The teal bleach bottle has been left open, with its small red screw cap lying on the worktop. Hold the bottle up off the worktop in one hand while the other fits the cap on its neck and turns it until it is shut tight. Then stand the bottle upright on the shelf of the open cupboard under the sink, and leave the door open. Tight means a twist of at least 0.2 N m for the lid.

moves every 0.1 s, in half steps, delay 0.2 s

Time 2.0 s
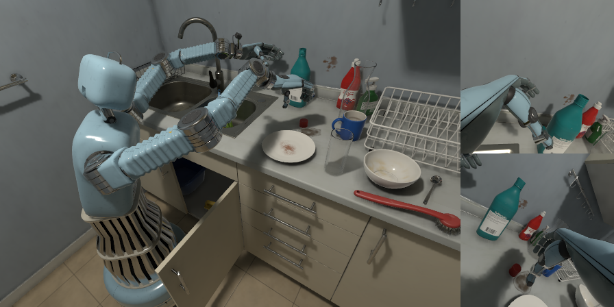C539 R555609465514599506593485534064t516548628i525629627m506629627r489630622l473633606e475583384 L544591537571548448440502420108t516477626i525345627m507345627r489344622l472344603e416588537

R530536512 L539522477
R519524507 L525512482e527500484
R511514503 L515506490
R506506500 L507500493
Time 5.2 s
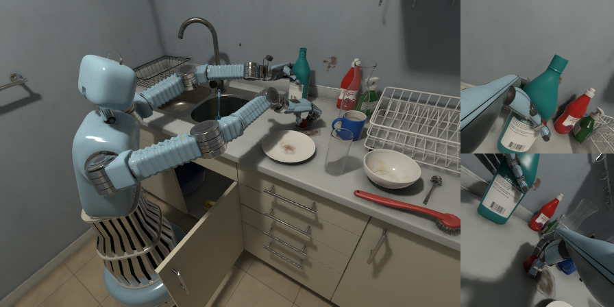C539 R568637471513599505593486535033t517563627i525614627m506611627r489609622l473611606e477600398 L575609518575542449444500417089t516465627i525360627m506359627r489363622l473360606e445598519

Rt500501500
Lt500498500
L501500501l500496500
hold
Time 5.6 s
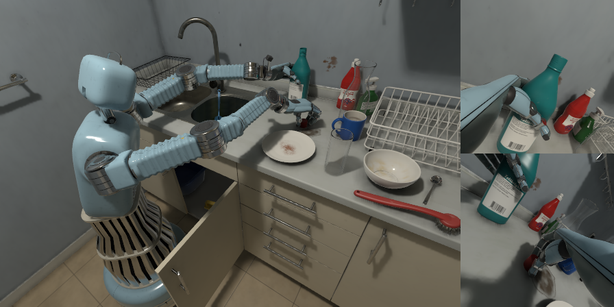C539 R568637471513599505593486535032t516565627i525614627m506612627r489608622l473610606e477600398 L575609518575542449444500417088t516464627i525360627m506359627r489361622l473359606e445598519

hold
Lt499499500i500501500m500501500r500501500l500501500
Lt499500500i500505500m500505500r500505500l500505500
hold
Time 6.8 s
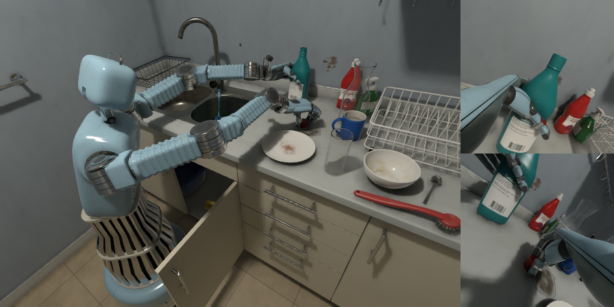C539 R568637471513599505593486535032t516565627i525614627m506612627r489608622l473610606e477600398 L575609519575542449444500417077t516463627i525371627m506370627r489369622l473367606e445598519

Lt500489502i500506501m500503500l500501500
Lt500482502i499511500m500507500r500503500
L500502500t500483501i499512499r500504500
Lt500484500i499514499m500508499l500503501
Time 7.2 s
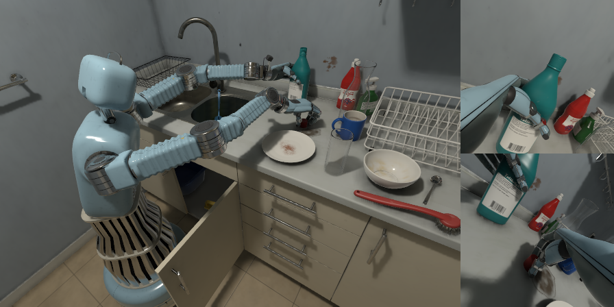C539 R568637471513599505593486535032t516565627i525614627m506612627r489608622l473610606e477600398 L575609518575542449444500417075t516463627i525373627m506370627r489369622l472369606e445598519

Lm500509499r500504500
L500502500
Lr500504500
hold
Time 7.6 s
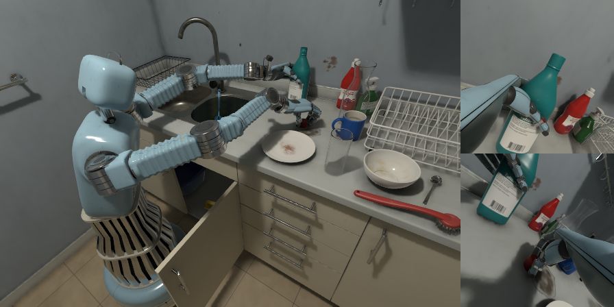C539 R568637471513599505593486535032t516565627i525614627m506612627r489608622l473610606e477600398 L575609518575542449444500417068t516457628i525373628m506372627r489370622l472370606e445598519

hold
R496486499 L500484500
R490470496 L496466499e498474496
R479450488 L481446485501506499500e483468509
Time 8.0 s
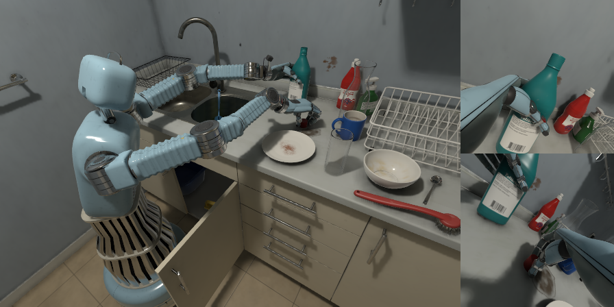C539 R568637471513599505593486535032t516565627i525614627m506612627r489608622l473610606e477600398 L575609518575542449444500417068t517457628i525373628m506372628r489370622l472370606e445598519

R463440478500498500500 L458440468503510497500e469472526
R447452466500494500500 L438456455504514496500e450478544
R433468458500492500500 L430478446506518494500e444488549
R434482456500494503500 L434492448504518496500t500486501r500504500l502502500e447496544
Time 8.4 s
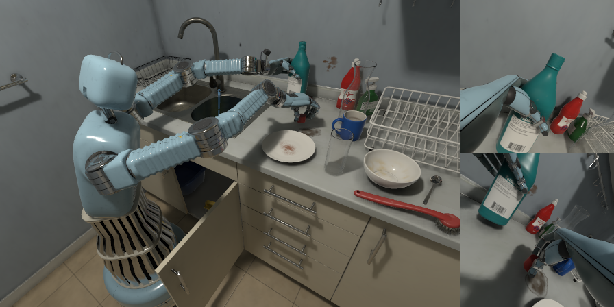C539 R564628469513599505592486536032t516565627i525614627m506612627r489608622l473610606e477594391 L571601515574542447441501419068t516457628i524373628m506372628r489370622l472370606e442593521

R443486462500496503500 L442492453504518496500e454494534
R456492471499496501500 L455494466503514497500
R468494481499496501500 L467496477501510499500
R479498488 L478498485501506499500
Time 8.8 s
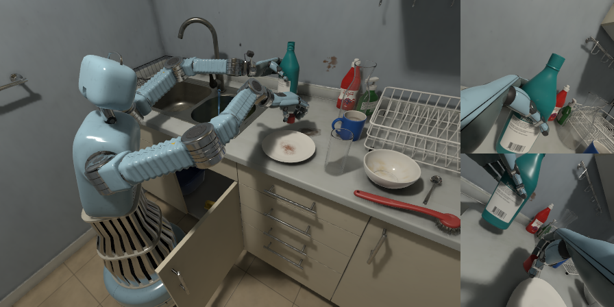C539 R552624461513599506591485539032t516565627i525614627m506612627r489608622l473610606e476588373 L559599505569541440433506426067t516456628i524373628m506372628r488370622l472370606e430592530

R489496492 L487496490
hold
R496498499 L497494497501502501500
hold
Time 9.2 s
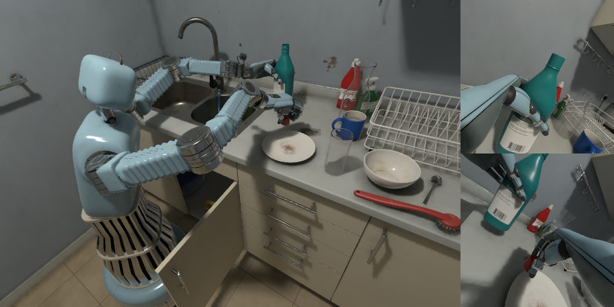C539 R546623457513599505590486541032t516565627i525614627m506612627r489608622l473610606e475586368 L552599500566541437429508430067t516456628i524374628m506372628r488370622l473370606e427592533

hold
hold
hold
hold
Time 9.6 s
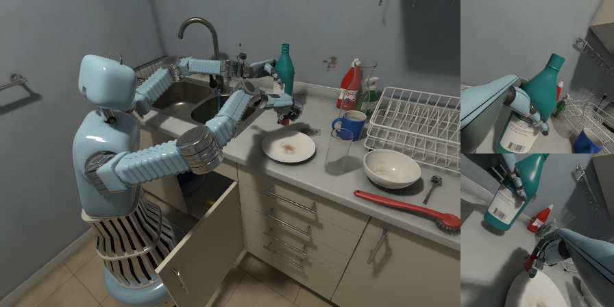C539 R545623457513599505590486541032t516565627i525614627m506612627r489608622l473610606e475586368 L552599500565541436428507431067t516456628i524374628m506372628r488370622l473370606e427592533

L496494499
hold
R499498499
hold
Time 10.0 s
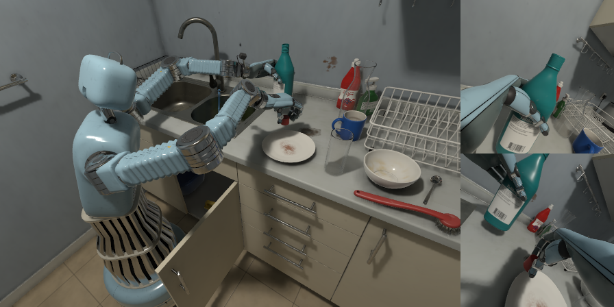C539 R545623457513599505590486541032t516565627i525614627m506612627r489608622l473610606e475586368 L552599500565541436428507431067t516456628i524374628m506372628r488370622l473370606e427592533

hold
R497494500 L496492499501500499500
R496484499e494488500 L494482497e500506503
R496472499501498499500e493480499 L494470497e500508500
R496462499e490474502 L494460500e503500497
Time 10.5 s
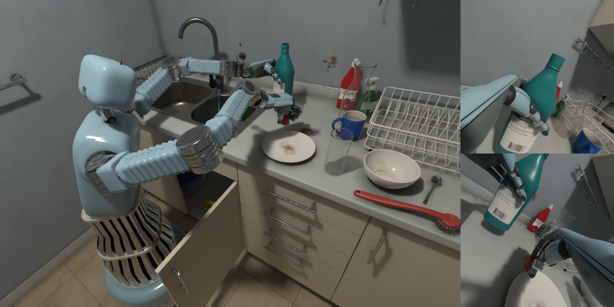C539 R546623457513599505590486541032t516565627i525614627m506612627r489608622l473610606e475586368 L552598500565541436428508431067t516456628i524374628m506372628r488370622l473370606e427592533

R496456499e489470506 L494452500e501494496
R496452499e489468506 L496448499501500499500t499487500l501503501e503490491
R497454497e487464507 L496450499e501484490
R497454497e486460506 L496452499e500476489
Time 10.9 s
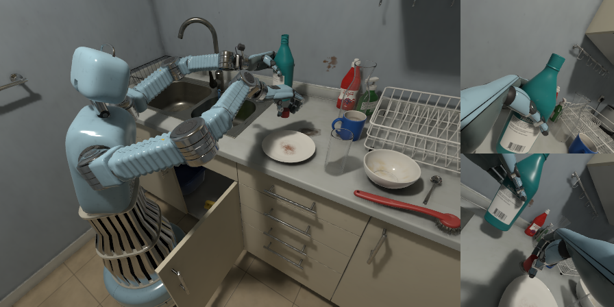C539 R545614457513599506590486542032t516565627i525614627m506612627r489608622l473610606e473580368 L551590500566541437428508431067t516456628i524374628m506372628r488370622l473370606e427592532

R497454500500502497500e486460509 L497454497e500474489
R500454500e486460509 L499450499e501474487
R499454499e487458507 L497452500e501472487
R497456497e486460506 L497454500e500472489
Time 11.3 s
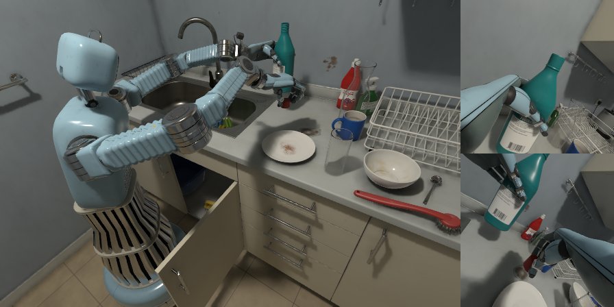C539 R545603457514599506590485541032t516565627i525614627m506612627r489608622l473610606e470572370 L551578500566541437428509431067t515457628i524374628m506372628r488370622l473370606e427587530

R499460499e489464506 L497458500e500476489
R500460500e487464507 L499458499e501474487
R497462500e487462507 L499458499e501472487
R497462497e489464506 L496456499e501474487
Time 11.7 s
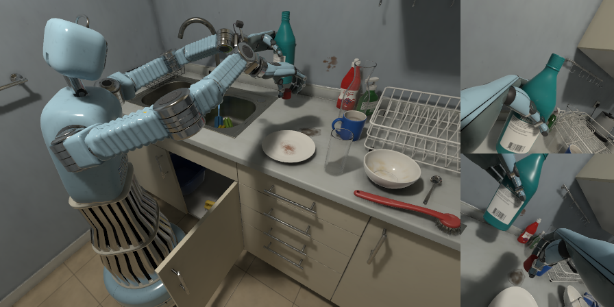C539 R545593457514599506590485541032t516565627i525614627m506612627r489608622l473610606e467563372 L551569500566541437428509431067t515457628i524374628m506372628r488370622l473370606e427582527

R499458499e489462506 L497458500e501472487
R497458500e489462509 L499456499e501470487
R499466499500500500500e490468507 L497462497e501476487
R499464499e490466507 L499462499e503476486
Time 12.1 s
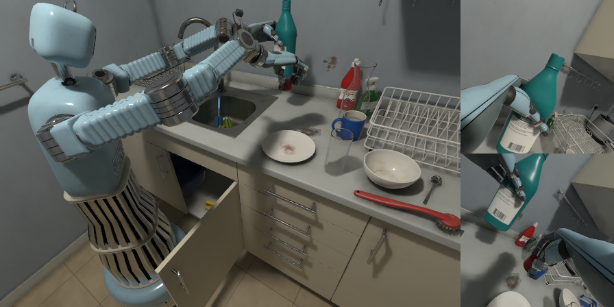C539 R545585457514599506590485541032t516565627i525614627m506612627r489608622l473610606e465554373 L551560500566541437428509431067t515457628i524374628m506372628r488370622l473370606e427576525

R499460499e490462507 L499458499500498500500e503474486
R497466500e492468509 L496460499e503476486
R499464499500500500500e492468509 L499464499e504478484
R500464500e492466509 L500462500e505482483
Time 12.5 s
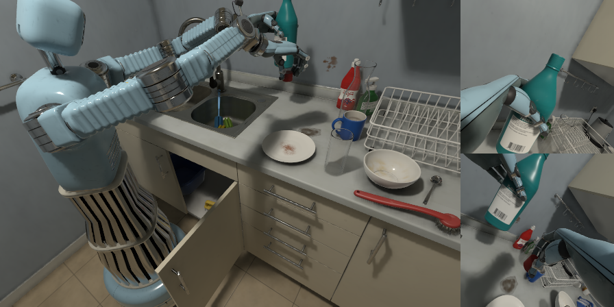C539 R545577457514599506590485541032t516565627i525614627m506612627r489608622l473610606e463546375 L552552500566541437428509431067t515457628i524374628m506372628r488370622l473370606e428570522

R499472499e493470507 L499470499e505488483
R500482497e496476504 L499478499500500500500e502492483
R500492497500500500500 L500490500e504504484
Le505508491
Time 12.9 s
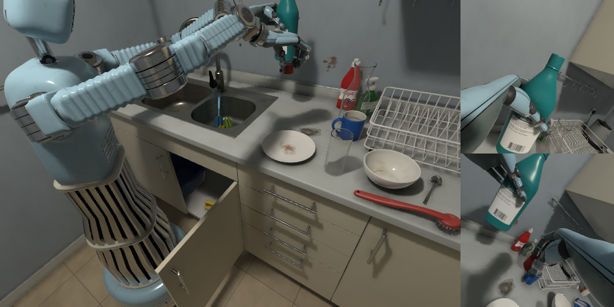C539 R545571457513599505590486541032t516565627i525614627m506612627r489608622l473610606e461539377 L552546500566541437429508431067t515457628i524374628m506372628r488370622l473370606e429566518

L499500499501500501500
hold
hold
R486490492500496500500 L486500489500504500500
